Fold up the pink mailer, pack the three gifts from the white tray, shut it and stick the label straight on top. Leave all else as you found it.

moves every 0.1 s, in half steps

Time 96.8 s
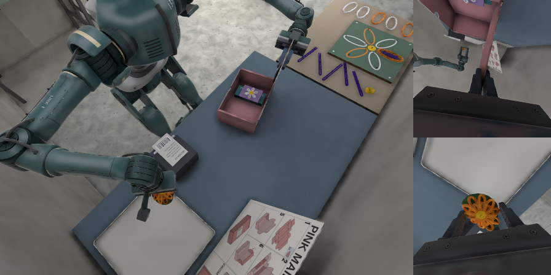C564 R462667285500600499401499487075e386611297 L562649391454527415588502453006e544633499

R590500586
R590500586502496500500
R592500586e598476488
R590502586500496500500e599478495
R590500584e606480504
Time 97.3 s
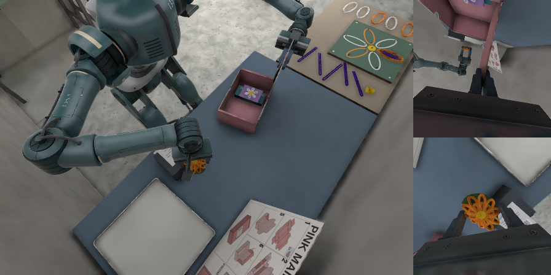C564 R487667309499600499401499484075e411606293 L562649391454527415588502453006e544633499

R592500584502498498500
R592500584502496498500
R590500586
R585500590500496500500
R576500596e601490545
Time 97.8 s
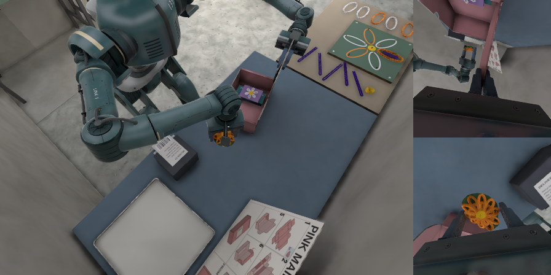C564 R511667333499600500402499481075e441603299 L562649391454527415588502453006e544633499

R567500603500498498500e592490550
R559500608500496498500e586492555
R554502612
R552504612500496500500
R551512607
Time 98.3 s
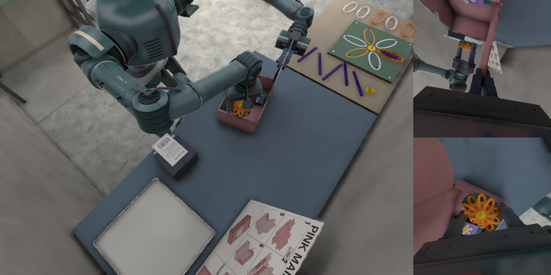C564 R527667363499600500402499478075e466602316 L562649391454527415588502453006e544633499

R540548584500496498500
R525586554
R511598524
R503588506
R500566500
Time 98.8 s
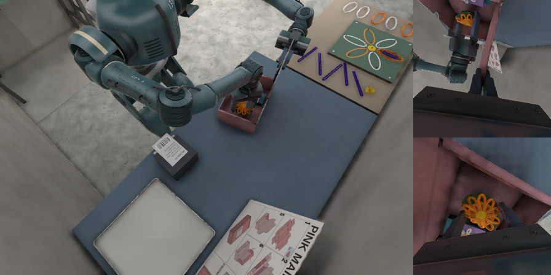C564 R531688374500600500403500477075e476613326 L562649391454527415588502453006e544633499

R498544500
R498522498
R500508498
hold
hold
R500498500500500500524
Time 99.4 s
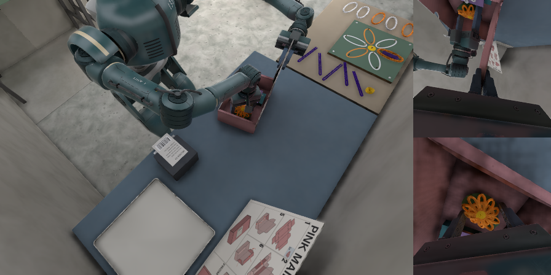C564 R531693373500600500403500477075e476617327 L562649391454527415588502453006e544633499

hold
R500500500
hold
hold
hold
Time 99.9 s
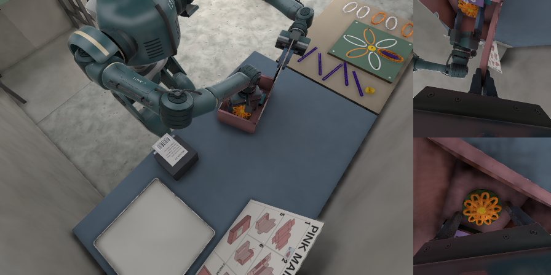C564 R531693373500600500403500477099e476617327 L562649391454527415588502453006e544633499

R500492500
R502452500
R502410498500500500460
R501390496502500498460
R497392490506502497460e476442479
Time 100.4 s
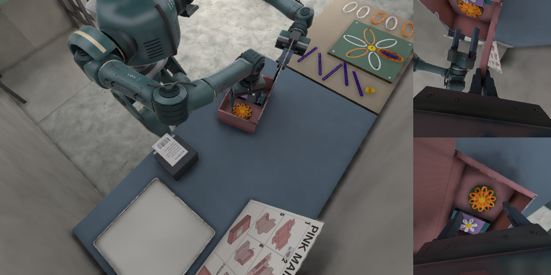C564 R531673373501600501403502477085e474608325 L562649391454527415588502453006e544633499

R491410463515506490460
R485432430525508481460
R480452407529510478460
R479466398529510479460
R477472396529510479460
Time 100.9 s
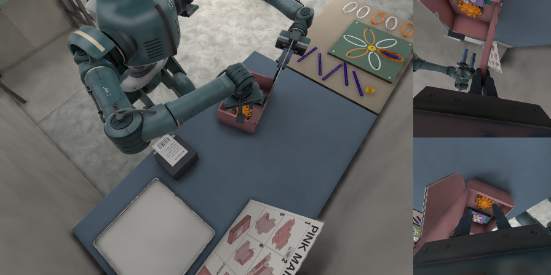C564 R526658351520595524403523488040e452605305 L562649391454527415588502453006e544633499

R481472395529510479460
R501472397529512479465
R528474407529512479500
R562478427529510479500e494528497
R585484450529510478500e529524510
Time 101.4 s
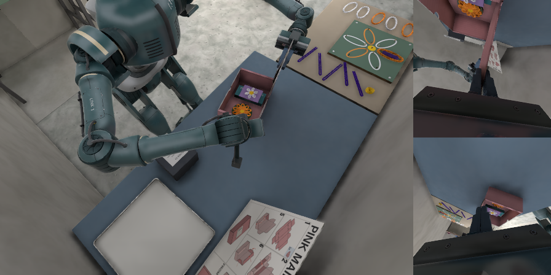C564 R533650327541579545410543506000e435614296 L562649391454527415588502453006e544633499

R584490491529510478500e537530513 Le500502500
R567492525527510479500
R544496538518508486500
R522500533
R507500521
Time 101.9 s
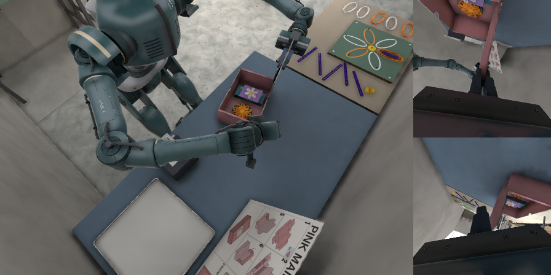C564 R546649333553565554417552519000e442620299 L562649391454527415588502453006e544633499

hold
R500500500
hold
R498500504
R478500517
R455500533
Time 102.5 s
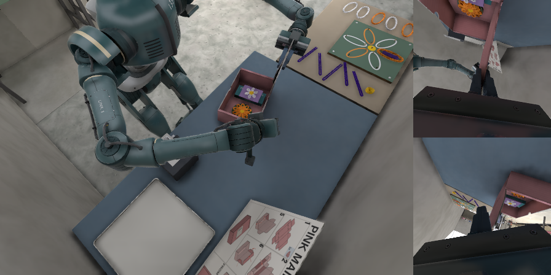C564 R544649335553565554417552519000e440619298 L562649391454527415588502453006e544633499

R449500540 L496504501501500496500
R450502544 L494506503499500492500
R457506551 L491506505495498489500
R465510556 L489506505496498487500
R470516561 L489506505496498487500
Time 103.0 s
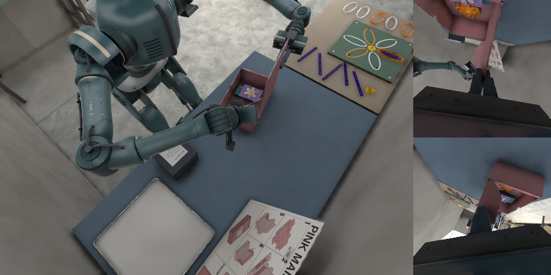C564 R532649347554565554417552520000e431619295 L559649392455527415588494452007e542633501

R472522559e492494497 L489508505496496485500
R479524552e500496500 L485510508492496481500e492502513
R484522544e504500501 L478512511489496474500e482490532
R481528540502498500500e500504500 L470518514484496464500e475488541
R476534531 L463524517482496455500
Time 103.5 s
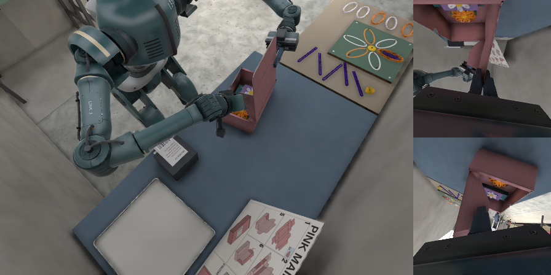C564 R526655360554565554417552520000e430618295 L554650395461526412584470454007e538632509

R475538521 L463532517480496453500
R474542517 L463538517480496451500
R476546513 L468542516480496451500
R479538503 L474542513484498456500
R477498475 L487532508491498473500
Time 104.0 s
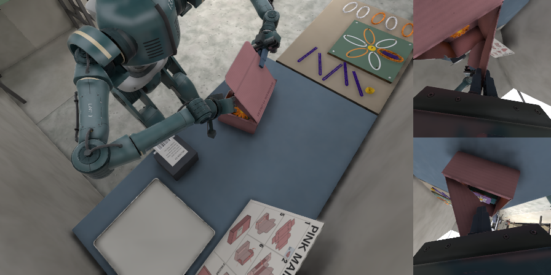C564 R519666364553565554417552520000e426622294 L544657400473521406562429466007e530631519

R474452450
R482420455 L502512502502498498500
R495408477
R509410511e512456502
R519424541
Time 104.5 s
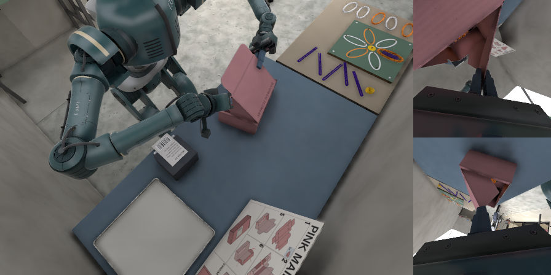C564 R515647357554565554417552520000e419615293 L543658400474520406558425468006e529631520

R525454572
R531480591
R532492599
R532494599
R530494599
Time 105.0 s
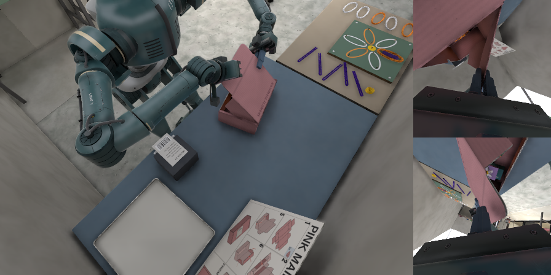C564 R523640381553565554417552519000e440607298 L543658400474520406558425468006e529631520

R526496594e579468542
R505510567
R483524536
R480532514 L504508501
R485538510
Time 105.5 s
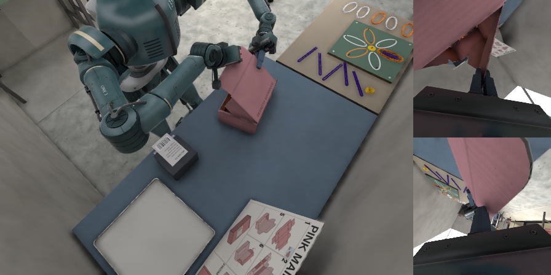C564 R523643396554564554417553520000e451603304 L542659400474521406558425467007e529631520

R487546506 L506504499e498508500
R490554503 L504504499500496500500e496508501
R490560501 L502506500498496498500e494508503
R488562498 L500508500498496498500e494508503
R493558495 L498508502497498496500e493506505
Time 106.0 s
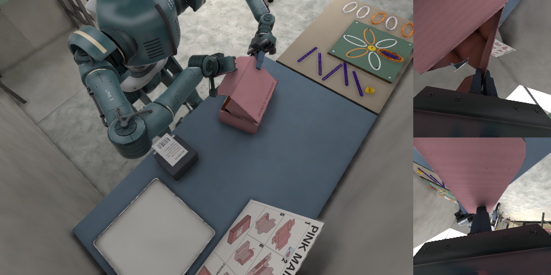C564 R521655397554564555417553520000e452611304 L542660400475521405554422469007e528634520

R505552491 L494512503497498494500e491508505
R518542488 L494512503497498494500e491508505
R524530487 L494510503497500496500e494510501
R524520487 L496508503498502498500e494510503
R520512488 L496508503500502500500e496508501
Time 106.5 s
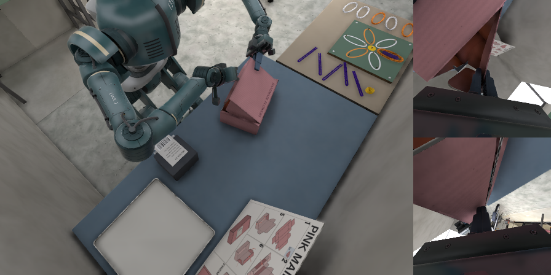C564 R524664395553565555417552519000e453616304 L542662401478518404547416473007e526636521

R513506490
hold
hold
hold
R517506492 L494508503500502500500
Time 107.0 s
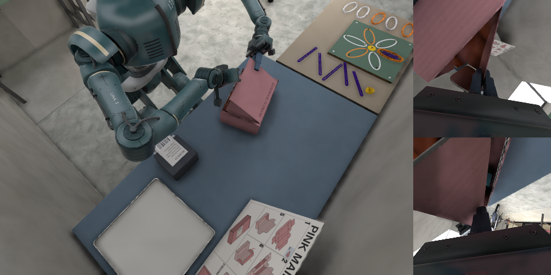C564 R525665395553565555417552519000e453616304 L542662401478518404547416473007e525637521

R527510491 L493512505499502496500
R521512495 L491516505497502494500e488518502
R508512499 L487518504497502492500e486524500
R502516500500498498500 L485520504495504489500
R498516502 L485522504495504489500
